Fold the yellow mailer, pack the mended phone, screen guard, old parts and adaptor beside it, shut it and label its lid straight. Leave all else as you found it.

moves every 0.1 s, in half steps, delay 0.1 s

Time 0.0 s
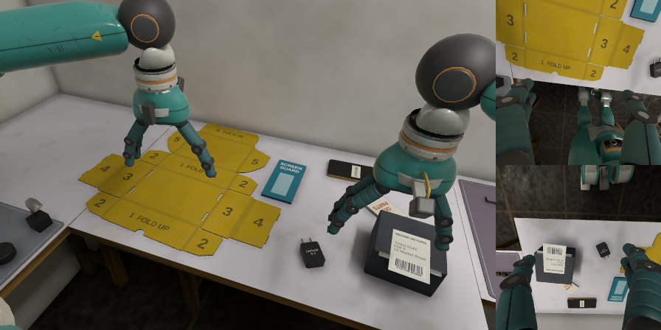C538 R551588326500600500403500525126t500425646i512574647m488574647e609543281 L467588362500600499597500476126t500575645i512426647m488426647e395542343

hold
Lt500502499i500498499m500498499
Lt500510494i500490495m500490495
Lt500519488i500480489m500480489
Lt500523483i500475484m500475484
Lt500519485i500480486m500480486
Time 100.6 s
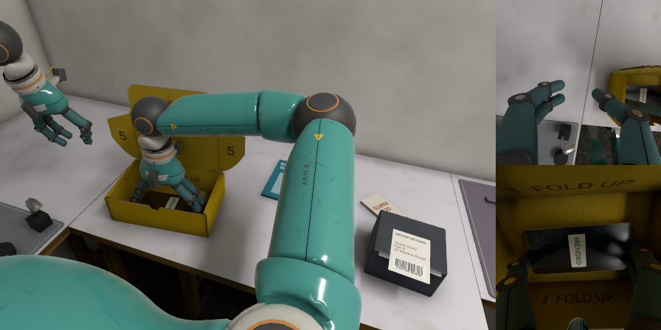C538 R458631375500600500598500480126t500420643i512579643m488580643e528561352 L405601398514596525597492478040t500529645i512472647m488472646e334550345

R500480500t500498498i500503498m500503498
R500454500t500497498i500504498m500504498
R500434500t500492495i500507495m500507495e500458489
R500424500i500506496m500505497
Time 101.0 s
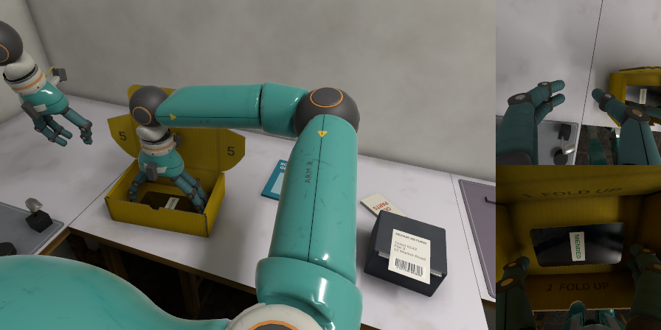C538 R458622375500600500598500480126t500416640i512583641m488584641e529556350 L405601398514596525597492478040t500529645i512472647m488472646e334550345

R500428500
R501444501m500502499
R500462500
R500482500
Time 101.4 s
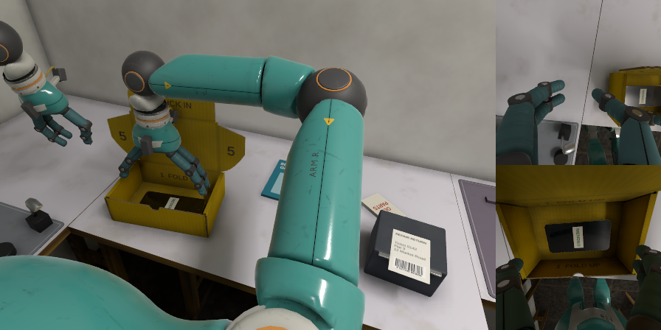C538 R458609375500600500598500480126t500411636i512587638m488587638e528550348 L405601398514596525597492478040t500529645i512472647m488472646e334551345

hold
R500500500
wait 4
R499500499
hold
hold
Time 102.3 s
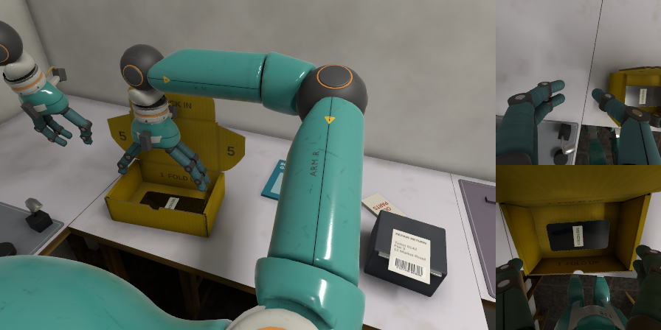C538 R458609375500600500598500480126t500411636i512587638m488588638e528549348 L405601398514596525597492478040t500529645i512472647m488472646e334551345

hold
R517500494500498500500t500498498i500503498m500503498
R538500489500494500500
R569498482500490500500
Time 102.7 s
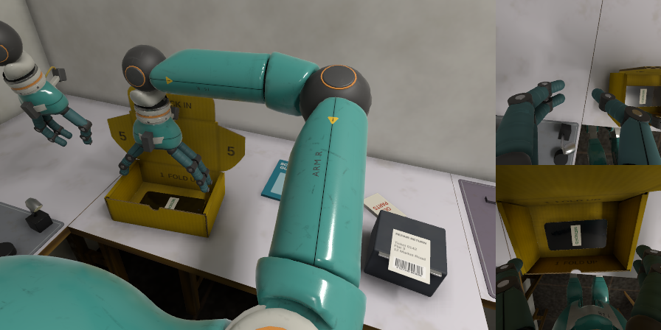C538 R462609374500600500598500482126t500410635i512589637m488589637e532549347 L405601398514596525597492478040t500529645i512472647m488472646e334551345

R595496474500486500500
R612496468500482500500
R618498465499480499500e603504440
R616498469499480499500e595500430
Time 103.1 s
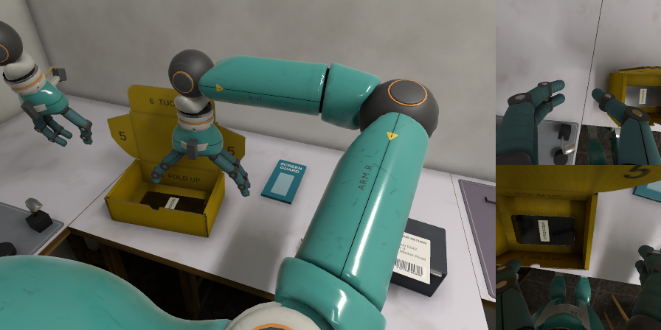C538 R485608367499600500600501495126t500409634i512590636m488590636e554550337 L405601398514596525597492478040t500529645i512472647m488472646e334551345

R614498475499478499500
R607496493499472499500
R598496515501464499500
R591498538500458497500
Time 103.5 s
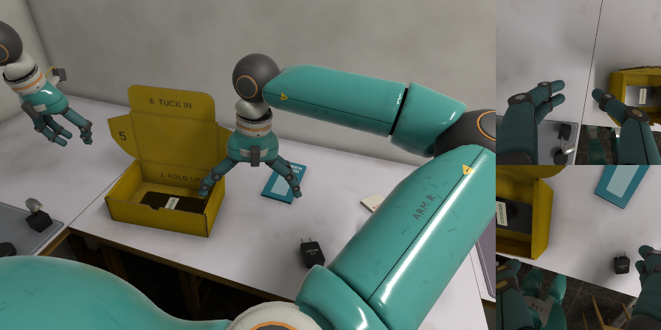C538 R508607365500600500599500516126t500409634i512590636m488590636e570553322 L405601398514596525597492478040t500529645i512472647m488472646e334551345

R584496554500452497500
R580496564500448500500
R575498567500446500500e500506503
R556502569501446499500
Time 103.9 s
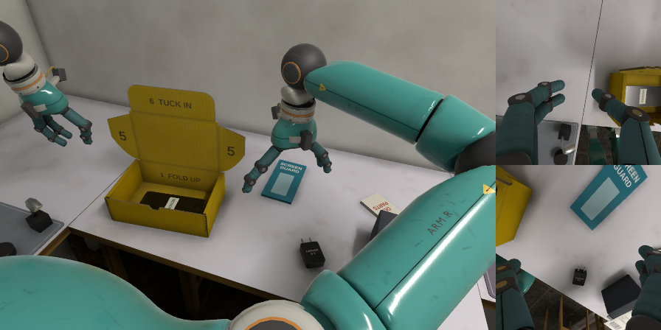C538 R526607378499600499586501551126t500409634i512590636m488590636e573556320 L405601398514596525597492478040t500529645i512472647m488472646e334551345

R532504574503446497500
R498512575501446499500
R475520577501448499500
R473536565501456499500
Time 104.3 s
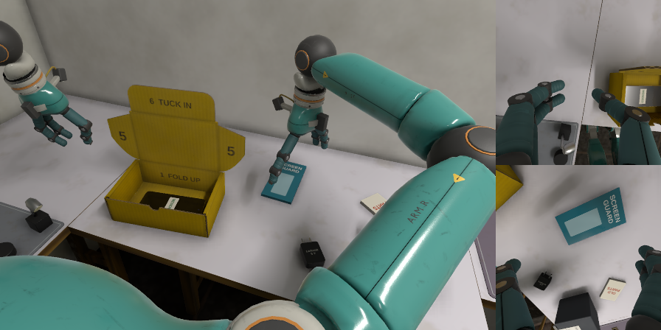C538 R528609394500600499559501581126t500409634i512590636m488590636e565559330 L405601398514596525597492478040t500529645i512472647m488472646e334551345

R486552547501466499500
R504564528501474499500
R515568516503482500500
R517552508501490501500
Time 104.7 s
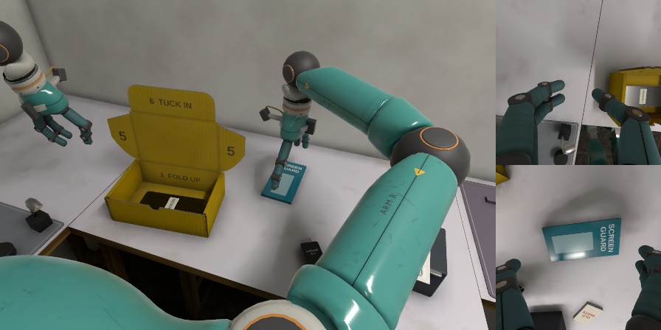C538 R528622402500600500541500591126t500409634i512590636m488590636e562566335 L405601398514596525597492478040t500529645i512472647m488472646e334551345

R511532502500494500500
R504516501
hold
hold
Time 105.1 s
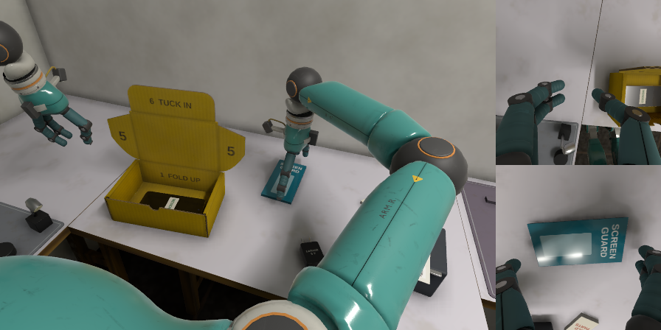C538 R529627402500600500538500592126t500409634i512590636m488590636e562568335 L405601398514596525597492478040t500529645i512472647m488472646e334551345

hold
R500502500
R500506500
R499514501
R496522502
R496526502
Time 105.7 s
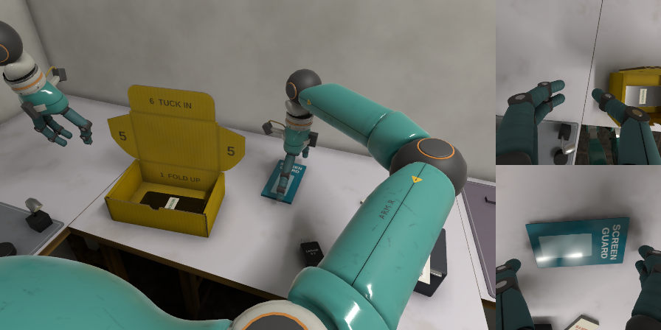C538 R529629402500600500539500592126t500409634i512590636m488590636e562570335 L405601398514596525597492478040t500529645i512472647m488472646e334551345

R496526502
R497520500
R497514500
hold
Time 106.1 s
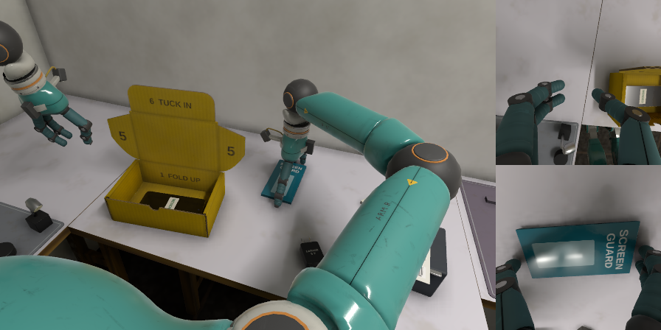C538 R528634402500600500539500592126t500409634i512590636m488591636e562572336 L405601398514596525597492478040t500529645i512472647m488472646e334551345

R500506500500498500500
hold
R500504500t500500501
Rt500502502i500496503m500494504
Rt500511508i500488508m500487509
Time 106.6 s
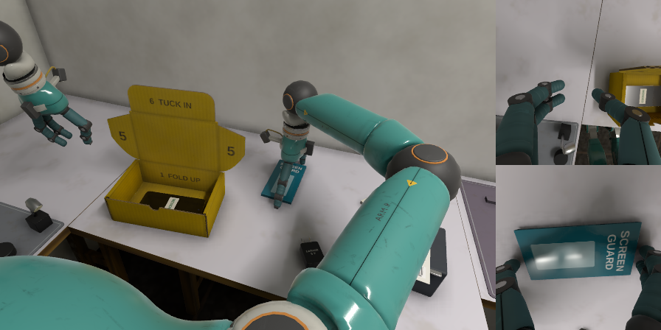C538 R528634403500600500538500592126t500408634i512590636m488590636e562572336 L405601398514596525597492478040t500529645i512472647m488472646e334551345

R499502499t500513509m500487509
R499502499t500513509i500487509m500485509
R501504499t500515508i500486507m500484507e499496501
R501504499t500515506i500487505m500489505e499494501
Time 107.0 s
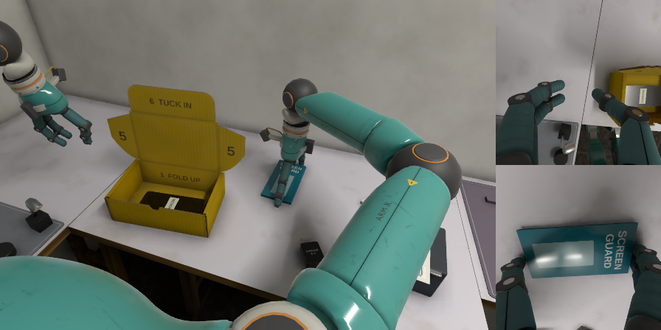C538 R528632403500600500538500593126t500415640i512582643m488582643e562571336 L405601398514596525597492478040t500529645i512472647m488472646e334550345

R501504499t500507503i500490504m500496502
R501504499t500505502i500495502m500496502
R501502499t500508504i500492504m500492504
Rt500512506i500489505m500488505
R500502500
Rm500489504
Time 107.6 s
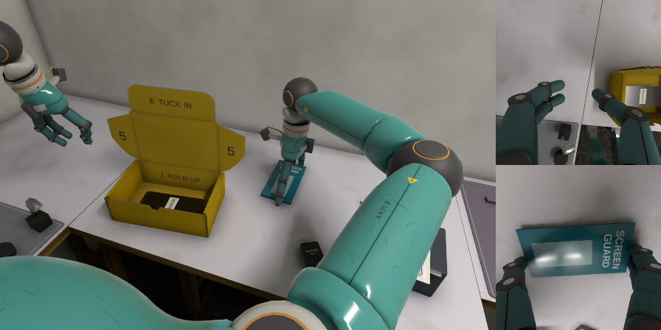C538 R528632403500600500538499593126t500417641i512580644m488580644e562570336 L405601398514596525597492478040t500529645i512472647m488472646e334551345

Rt500512505
R501502499
R501494499
R501482499
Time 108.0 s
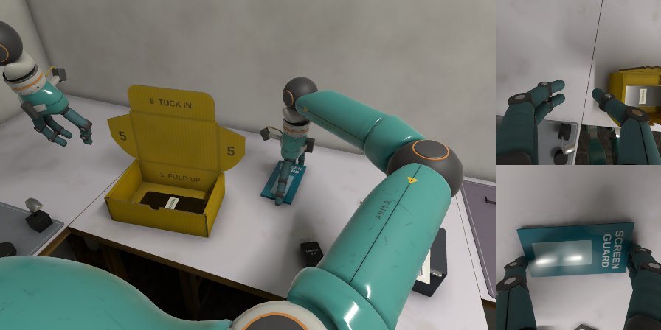C538 R528632403500600500538499593126t500417641i512579644m488579644e562570336 L405601398514596525597492478040t500529645i512472647m488472646e334551345

R497460500
R493442499
R484426493500502500500
R480416487500504500500
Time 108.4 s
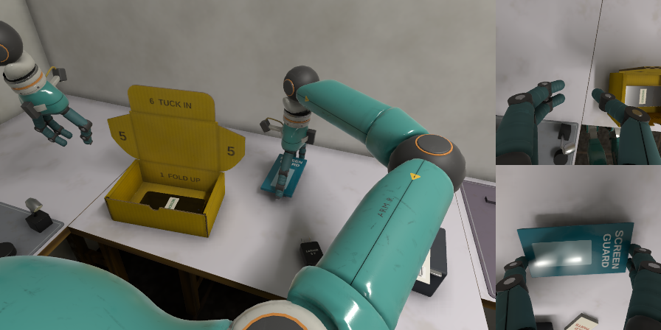C538 R527622402500600500538500593126t500417641i512579644m488579644e561565335 L405601398514596525597492478040t500529645i512472647m488472646e334551345

R492426471500514500500
R510446454500526500500
R526468440499538501500
R533484432499546501500e547482443
